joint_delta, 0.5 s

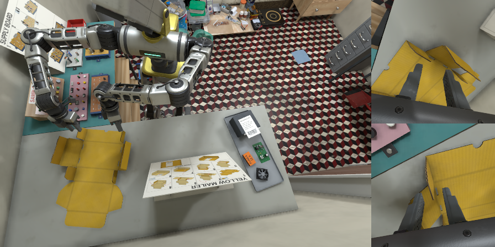R joints 110 75 -117 105 88 -65 27, 459 -368 99, 27 7 -96, -7 100 5, 32. L joints 106 -10 -98 83 85 -85 35, 426 -122 166, 37 5 -93, 78 52 34, 35. Torso joints 405. Base. Camera 626 207 935, -32 -2 -95, -14 99 3

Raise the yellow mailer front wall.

R499499500497503499499500 L533479500625462494364493 B500500500
